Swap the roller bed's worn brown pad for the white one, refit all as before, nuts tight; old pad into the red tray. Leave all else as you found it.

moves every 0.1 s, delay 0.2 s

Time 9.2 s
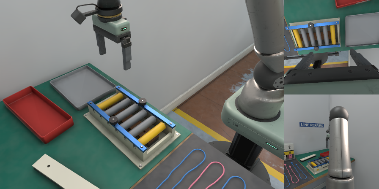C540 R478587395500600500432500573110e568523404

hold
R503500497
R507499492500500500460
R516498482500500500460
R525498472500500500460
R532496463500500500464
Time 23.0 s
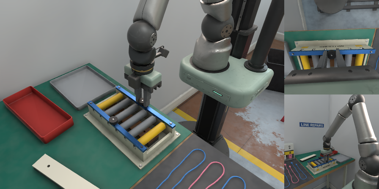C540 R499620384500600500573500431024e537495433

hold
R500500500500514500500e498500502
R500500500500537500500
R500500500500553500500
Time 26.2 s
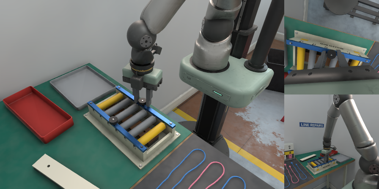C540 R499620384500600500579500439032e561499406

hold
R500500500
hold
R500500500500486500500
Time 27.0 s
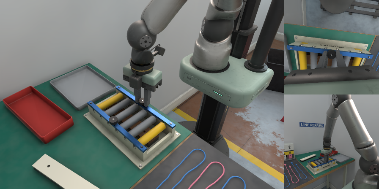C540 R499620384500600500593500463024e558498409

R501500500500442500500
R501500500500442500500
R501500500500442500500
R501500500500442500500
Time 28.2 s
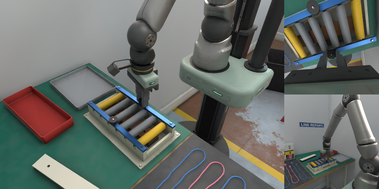C540 R499620384500600500433499574024e547495423

R501500500500442499500
R501500500500442499500
R501500500500442499500
R500500500500442500500
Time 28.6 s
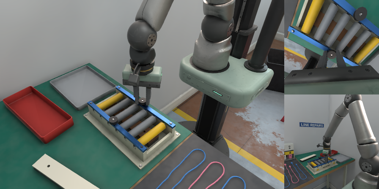C540 R499620384500600500402500483024e544495426

R500500500500442500500
R500500500500441500500
R500500500500442500500e495501504
R500500500500442500500
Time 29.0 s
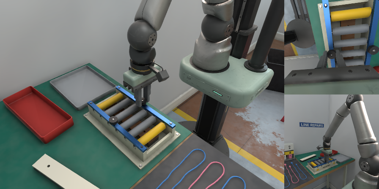C540 R499620384500600500453500412024e541495429

R500500500500441500500
R500500500500442500500
R500500500500442500500
R500500500500455500500
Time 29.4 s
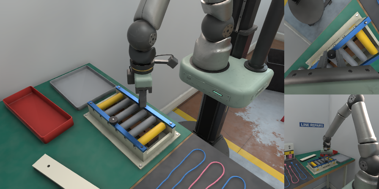C540 R499620384500600500539500408024e538495432

R500500500500479500500
hold
hold
R500500500500501500510
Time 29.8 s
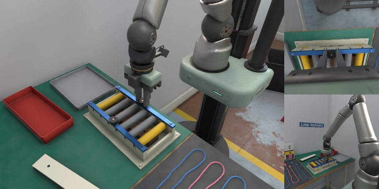C540 R499620384500600500573500432024e536495434

R500500500500501500508
hold
hold
R500500500500504500500
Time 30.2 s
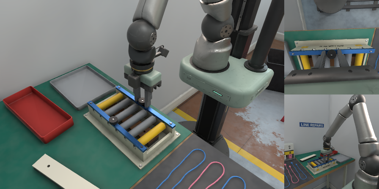C540 R499620384500600500572500431032e536495434

R500500500500525500500
R500500500500547500500
R500500500500556500500
R500500500500557500500
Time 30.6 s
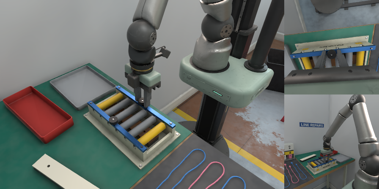C540 R499620384500600500551500414032e538495433

R500500500500558500500
R500500500500558500500
R500500500501558500500
R500500500501558500500
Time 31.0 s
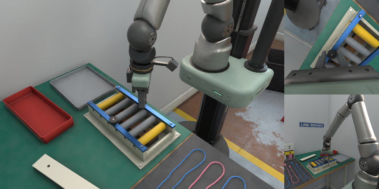C540 R499620384500600499466499406032e541495429

R500501500500558500500
R500500500500558500500
R500500500500558500500
R500500500500558500500
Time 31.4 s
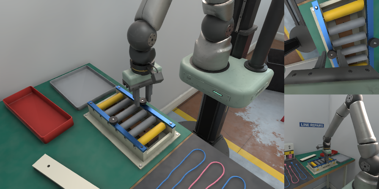C540 R499620384500600500405500468032e544495426

R500500500500558500500
R500500500500558500500
R500500500500558500500e509501491
R500500500500558500500
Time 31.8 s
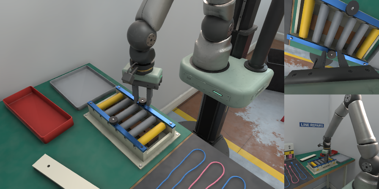C540 R499620384500600500423500563032e547495423

R501500499500558500500
R500500500500558500500
R500500500500559500500
R500500500500559500500
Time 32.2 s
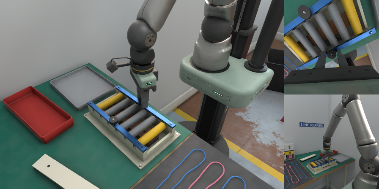C540 R499620384500600500490500599032e550495419

R500500500500558500500
R500500500500558500500
R500500500500558500500
R500500500500558500500
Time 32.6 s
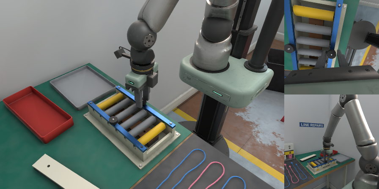C540 R499620384500600500579500561032e554496416

R500500500500558500500e512504486
R500500500500558500500
R501501500500558500500
R500501500500553500500
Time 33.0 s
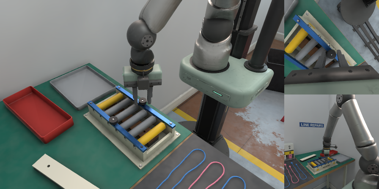C540 R499620384500600500597500476032e558498410

R500500500500533500500
R500500500500511500468
hold
hold
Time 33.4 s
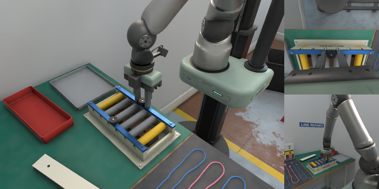C540 R499620384500600500572500431032e561499406

hold
R500500500500496500500
R500500500500475500500
R500500500500453500500
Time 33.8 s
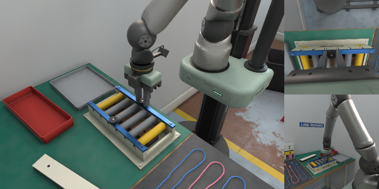C540 R499620384500600500574500433024e561499406

R500500500500443500500
R500500499500442500500
R500500499500442500500
R501500499500442500500
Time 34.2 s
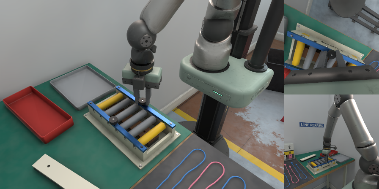C540 R499620384500600500600500507024e556497412

R501500499500442500500
R501500500500442500500
R501500500499442500500
R501500500499442500500
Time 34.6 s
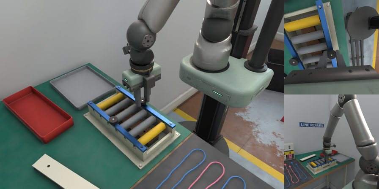C540 R499620384500600500566500575024e552496417

R501500500500441500500
R501500500500442500500
R501500500499442500500
R501500500500442499500
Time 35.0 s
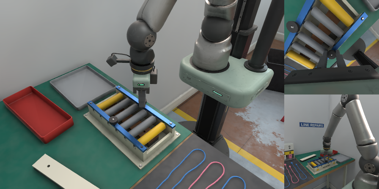C540 R499620384500600500482500598024e549495421

R501500500500442499500
R501500500500442500500
R501500501500442500500
R501500501500442499500
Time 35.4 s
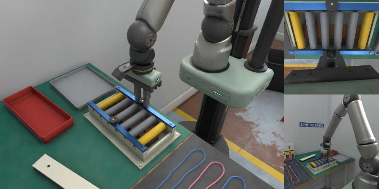C540 R499620384500600500412500547024e546495424

R501500501500442500500
R501500501500442500500
R500500501500442499500
R500500501500442500500
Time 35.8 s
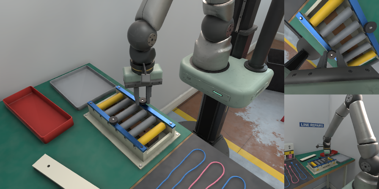C540 R499620384500600500408499461024e543495428

R500500501500442500500e496500504
R500500500501442500500
R500500500500442500500
R500500500500442500500
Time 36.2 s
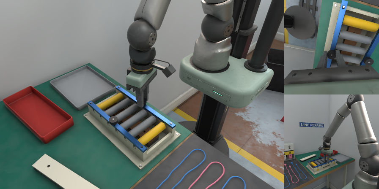C540 R499620384500600500484500401024e540495430

R500500500500442500500
R500500500500446500500
R500500500500467500500
R500500500500489500500
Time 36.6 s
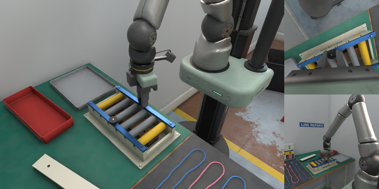C540 R499620384500600500558500418024e537495433

R500500500500498500500
hold
hold
R500500500500500500510
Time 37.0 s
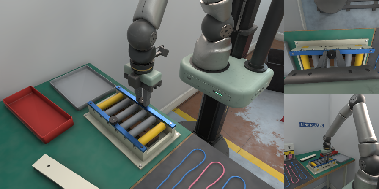C540 R499620384500600500573500431024e537495434

R500500500500500500508
hold
hold
R500500500500504500500
R500500500500525500500
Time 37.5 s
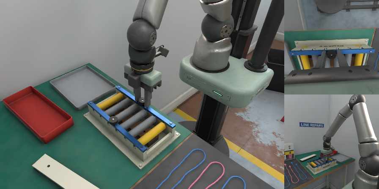C540 R499620384500600500573500431032e537495434

R500500500500547500500
R500500500500556500500
R500500500500558500500
R500500500500559500500
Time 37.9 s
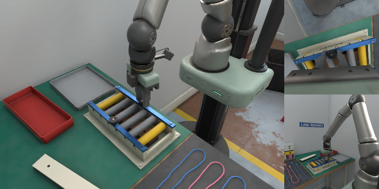C540 R499620384500600500532500405032e539495432

R500500499501559500500
R500500500501558500500
R500500500500558500500
R500500500500558500500
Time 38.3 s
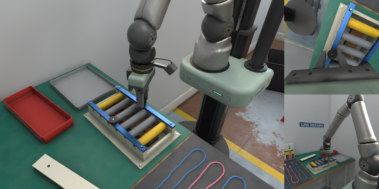C540 R499620384500600500445500416032e542495428

R500500500500558500500
R500500500500558500500
R500500500500558500500
R500500500500558500500
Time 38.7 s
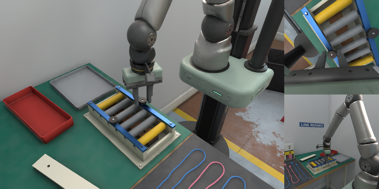C540 R499620384500600500400500490032e545495426

R500500500500558500500
R500500500500558500500
R500500500500558500500
R500500500500558500500e509501490
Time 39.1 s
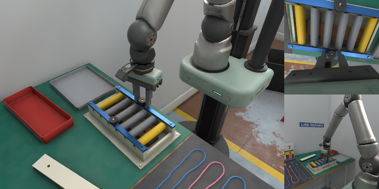C540 R499620384500600500431500572032e547495423

R500500500500558500500
R500500500500558500500
R500500500500558500500
R500500500500557500500
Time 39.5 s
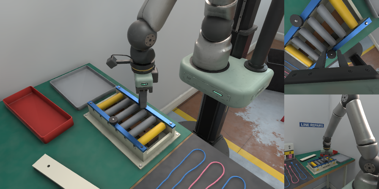C540 R499620384500600500513500599032e551495419

R500500500500558500500
R500500500500558500500
R500500500500558500500
R500500500500558500500
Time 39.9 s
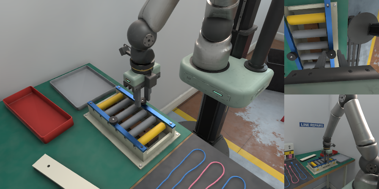C540 R499620384500600500586500552032e555496414

R500500500500558500500
R500501500500558500500
R500500500500554500500e514506484
R500500500500533500500
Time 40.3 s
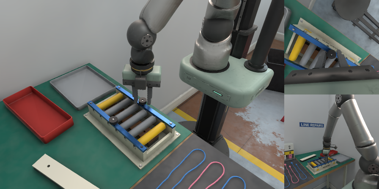C540 R499620384500600500594500466032e559498409

R501500500500511500468
hold
R500500500
hold
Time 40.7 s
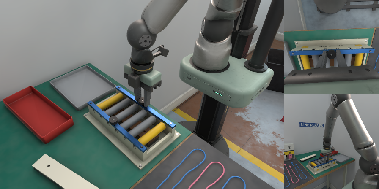C540 R499620384500600500572500431024e561499406

R500500500500495500500
R500500500500475500500
R500500500500453500500
R500500500500444500500
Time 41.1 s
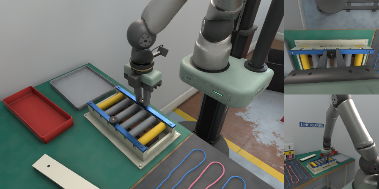C540 R499620384500600500583500444024e560498407

R500500500500442500500
R500500500500442500500
R501500500500442500500
R501500500500442500500
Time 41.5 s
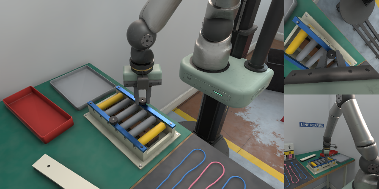C540 R499620384500600500596500528024e555496413

R501500500500442500500
R501500500500442500500
R501500500500443500500
R501500500500443500500
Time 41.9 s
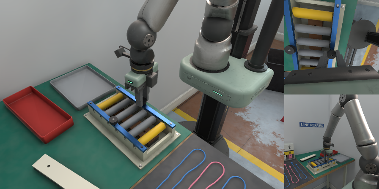C540 R499620384500600500538500593024e551495418

R501500500500442500500
R501500500500442499500
R501500500500442499500
R501500500500442500500
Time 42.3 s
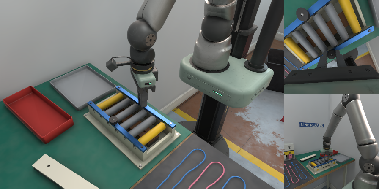C540 R499620384500600500452500588024e548495422

R501500500500442499500
R501500500500442499500
R501500500500442500500
R501500500500443500500
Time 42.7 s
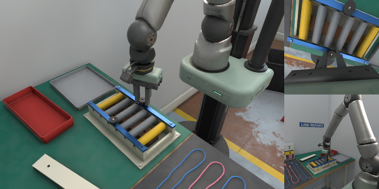C540 R499620384500600500401500517024e545494425

R501500500500442499500
R500500500500442499500
R500500500500442500500
R500500500500442500500
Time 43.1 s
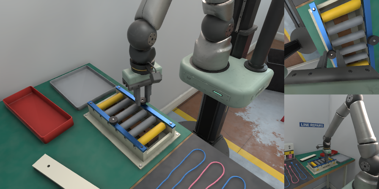C540 R499620384500600500425500434024e542495428

R500500500500442500500e496501504
R500500500500442500500
R500500500500442500500
R500500500500442500500
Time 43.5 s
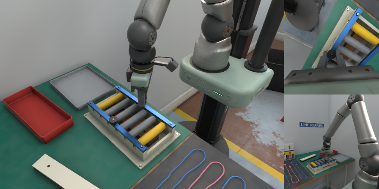C540 R499620384500600500504500400024e540495431

R500500500500445500500
R500500500500458500500e488502512
R500500500500472500500e479505520
R500499500500478500500e471508527
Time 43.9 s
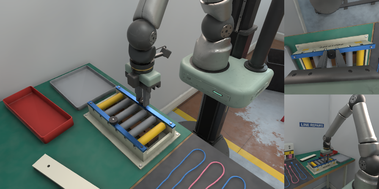C540 R499620384500600500574500433024e536495435

R501499500500479500500e467512531
R501499500500479499500e465516532
R500498500500485499500e474514524
R500499500499493500500
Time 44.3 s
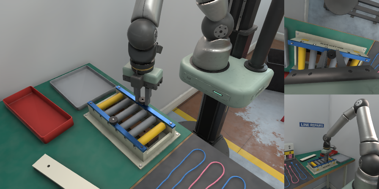C540 R499619384500600500592500461024e522501448

hold
hold
R500499499
R500493499e500500505
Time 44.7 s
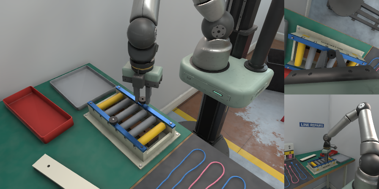C540 R499619384500600500594500467024e520502451

R500487500500501500500e500500510
R499487501500502500500e500500510
R495491502500506500500e498502509
R483495508500522500500e491507513
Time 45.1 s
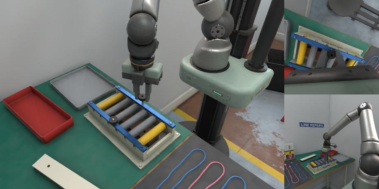C540 R499615384500600500594500466024e520502454

R471499514500538500500e492506512
R463502519500548499500
R459503520500553500500
R457504521501555500500e503498491
